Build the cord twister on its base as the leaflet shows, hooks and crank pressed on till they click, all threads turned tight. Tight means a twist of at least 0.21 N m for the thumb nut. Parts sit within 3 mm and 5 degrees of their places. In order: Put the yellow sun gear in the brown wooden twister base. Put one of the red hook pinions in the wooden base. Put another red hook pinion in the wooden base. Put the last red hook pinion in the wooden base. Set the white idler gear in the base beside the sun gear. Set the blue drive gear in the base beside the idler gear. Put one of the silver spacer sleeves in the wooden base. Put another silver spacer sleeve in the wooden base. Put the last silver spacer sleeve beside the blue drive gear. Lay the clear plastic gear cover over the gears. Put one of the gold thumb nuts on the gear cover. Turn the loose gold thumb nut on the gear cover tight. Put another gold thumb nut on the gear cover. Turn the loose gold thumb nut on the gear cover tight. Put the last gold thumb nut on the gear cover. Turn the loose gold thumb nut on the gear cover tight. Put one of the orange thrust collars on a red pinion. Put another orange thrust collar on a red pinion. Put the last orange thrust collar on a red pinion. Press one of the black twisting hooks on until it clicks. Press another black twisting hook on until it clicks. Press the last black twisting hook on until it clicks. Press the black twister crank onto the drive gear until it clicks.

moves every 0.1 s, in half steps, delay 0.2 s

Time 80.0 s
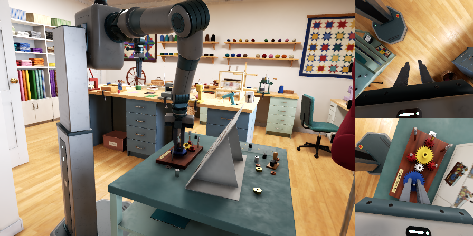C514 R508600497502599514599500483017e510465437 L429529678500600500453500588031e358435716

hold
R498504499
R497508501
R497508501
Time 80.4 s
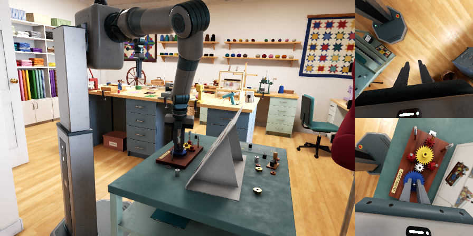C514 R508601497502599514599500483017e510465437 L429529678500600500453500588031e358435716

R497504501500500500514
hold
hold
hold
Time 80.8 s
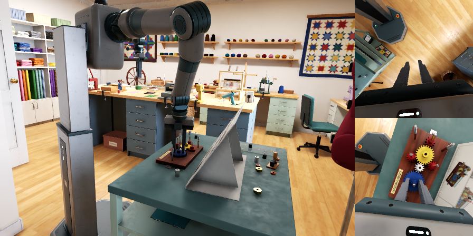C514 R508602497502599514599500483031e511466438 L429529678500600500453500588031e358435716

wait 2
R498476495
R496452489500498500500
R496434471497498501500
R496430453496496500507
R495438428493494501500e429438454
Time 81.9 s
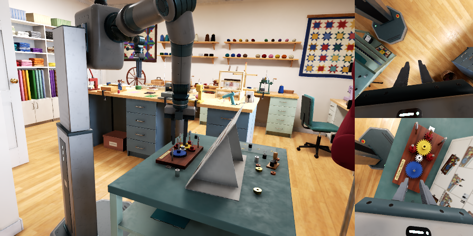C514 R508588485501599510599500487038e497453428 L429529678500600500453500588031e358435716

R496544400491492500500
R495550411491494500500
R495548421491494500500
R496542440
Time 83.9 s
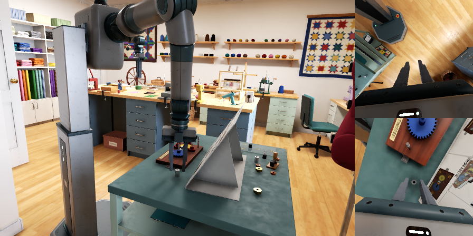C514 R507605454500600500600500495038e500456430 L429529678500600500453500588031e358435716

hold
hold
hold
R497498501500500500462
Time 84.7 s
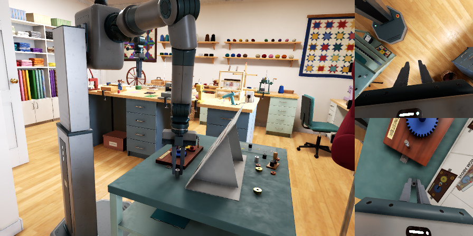C514 R507607454500600500600500495017e502458431 L429529678500600500453500588031e358435716

hold
hold
hold
hold
R496498500
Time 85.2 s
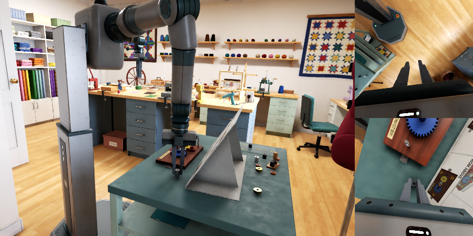C514 R507607454500600500600500495016e502458431 L429529678500600500453500588031e358435716

hold
hold
hold
R501478507
R506458519500498500500
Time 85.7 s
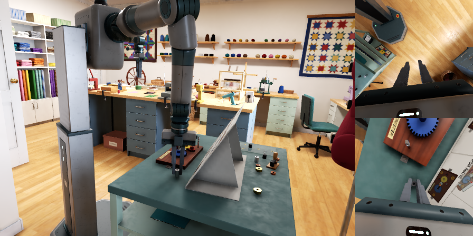C514 R507607454500600500600500495016e502458431 L429529678500600500453500588031e358435716

R514446543500494500500
R522446567500490500500
R532452592501486498500
R537456606500486500500
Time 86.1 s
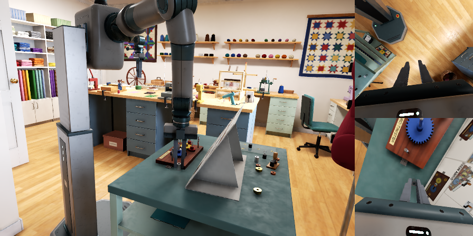C514 R509601458500600500600500497016e499455429 L429529678500600500453500588031e358435716

R540460612500484500500
R541462614500484500500
R541462614500482500500
R543460615501484498500
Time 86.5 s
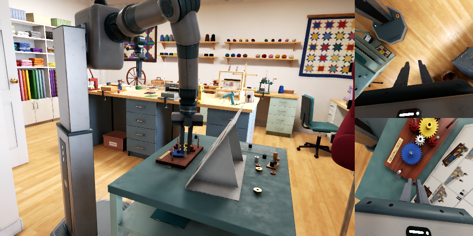C514 R516593477500600499600500506016e502455431 L429529678500600500453500588031e358435716

R542460617503484499500
R541464614500484500500
R541470614500484500500
R539476609500484500500
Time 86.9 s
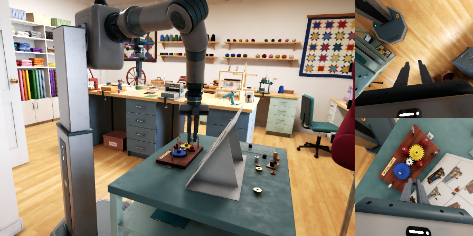C514 R524587497500600500599500516016e509461435 L429529678500600500453500588031e358435715

R536486598501486498500
R530498584501488498500e550538556
R522510563501490498500e544526551
R514518543e533522541
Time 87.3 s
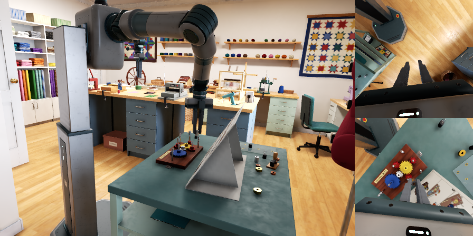C514 R531583516500600500597500525016e518469444 L429529678500600500453500588031e358435715

R507516521500496500500
hold
hold
hold
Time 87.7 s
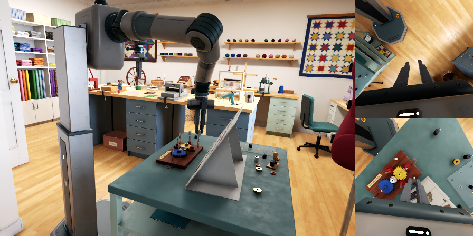C514 R534586523500600500596500529016e524473452 L429529678500600500453500588031e358435716

hold
R497498501
hold
hold
hold
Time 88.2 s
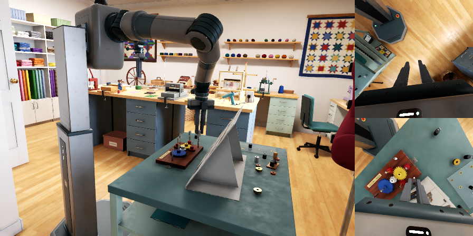C514 R534586523500600500596500529016e524473452 L429529678500600500453500588031e358435716

R498500499
R497504501
R497506501
R497508501
R498508499
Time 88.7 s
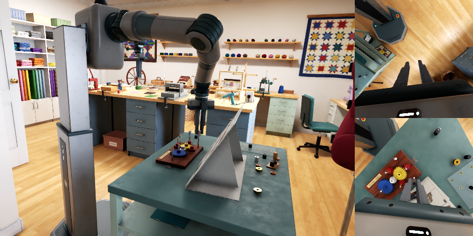C514 R534587523500600500596500529016e524473452 L429529678500600500453500588031e358435716

R498510499
R498508499
R498506499
hold
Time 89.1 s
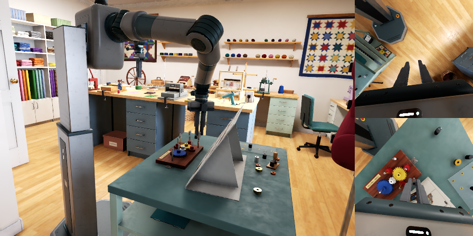C514 R534589524500600500596500529016e525474453 L429529678500600500453500588031e358435716

hold
hold
R496516498
R498534499
R497552501
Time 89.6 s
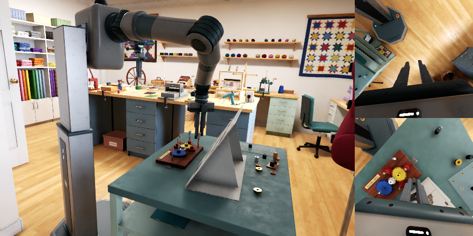C514 R534590524500600500596500529016e525475453 L429529678500600500453500588031e358435716

R497556501
R497552501
R498540499
R498524499
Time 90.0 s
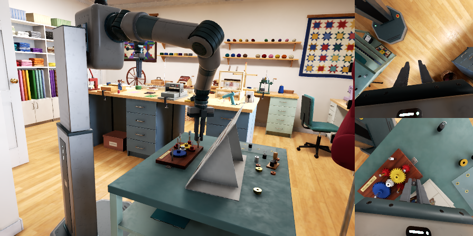C514 R534597524500600499596501529016e527479456 L429529678500600500453500588031e358435716

R498508499501500498515
hold
hold
hold
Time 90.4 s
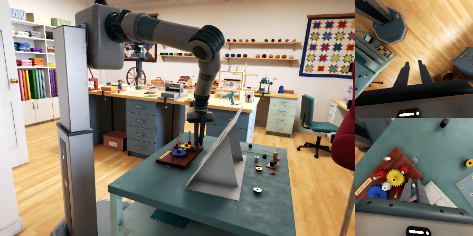C514 R534603524500600500596500529024e527481458 L429529678500600500453500588031e358435716

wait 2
R498470499
R498440499
R503412504500502500500
R508400511500506500507
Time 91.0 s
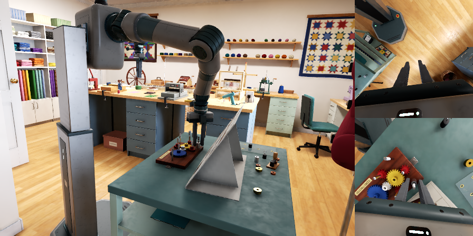C514 R534602524500600500596500529031e527481458 L429529678500600500453500588031e358435716

R529404523500514500500
R548416538500524500500
R572436552499536502500e528492534
R589452563499546502500
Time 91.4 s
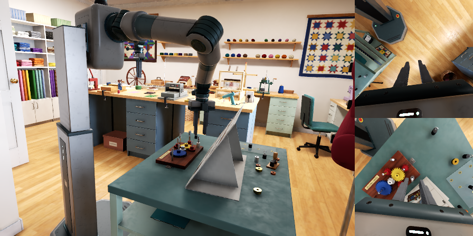C514 R536586525501600500597499525038e525474453 L429529678500600500453500588031e358435716

R603462563500554500500
R607466558500560500500
R614466546501566498500
R615464533501572498500
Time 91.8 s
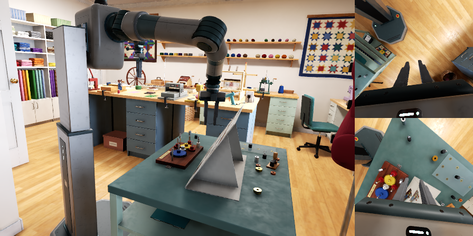C514 R551576535500600500600500500038e530474460 L429529679500600500453500588031e358435716

R617464512499580497500
R617466489499584497500
R609470461499588497500e513492522
R599472436501588498500
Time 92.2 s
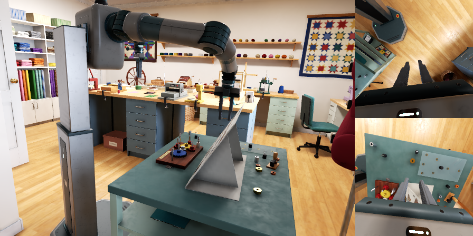C514 R572571542499600500590501457038e536475469 L429529678500600500453500588031e358435716

R582478411501584498500
R568482395499578497500
R552490383498572499500
R538498378498566499500
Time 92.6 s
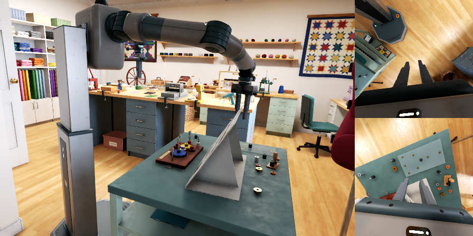C514 R590566532499600501556501417038e536474470 L429529679500600500453500588031e357435715

R529510378499558497500
R522524384499550497500
R515548402499540497500
R508570426500528500500
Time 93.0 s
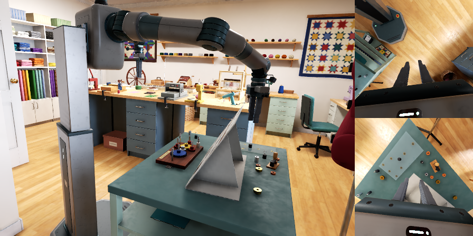C514 R599566511499600500517500401038e533472464 L429529678500600500453500588031e357435715

R503594454500518500500
R502608474
R499608488498504499500e518546545
R496600494
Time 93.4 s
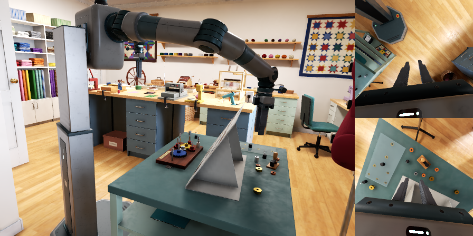C514 R601577497499600501496501400038e531476462 L429529678500600500453500588031e357435715

R497582496
R496564498499500497500
R498536499
hold
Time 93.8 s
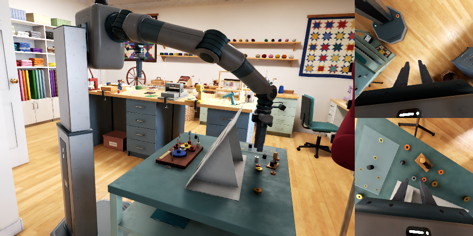C514 R601596495499600500494500400038e534484469 L430529678500600500453500588031e358435716

R497502501
hold
hold
hold
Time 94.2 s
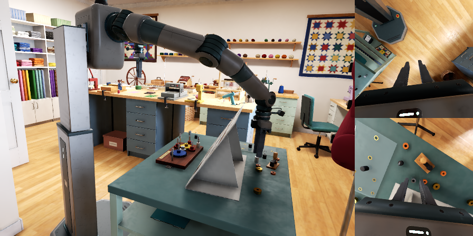C514 R601601495500600500494500400038e534487471 L429529678500600500453500588031e358435716

hold
R497494501
hold
hold
hold
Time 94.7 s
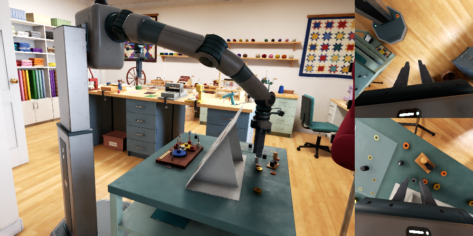C514 R601601495500600500494500400038e534487471 L429529678500600500453500588031e358435716

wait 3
R497512501
R497526501
R497534501
R498528499
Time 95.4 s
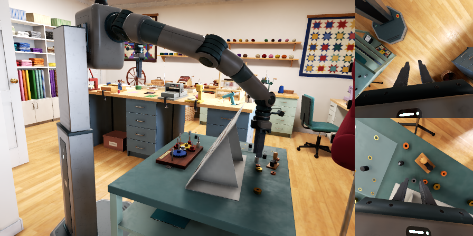C514 R601602495500600500494500400038e534487471 L429529678500600500453500588031e358435716

R497518501
hold
hold
R498496499
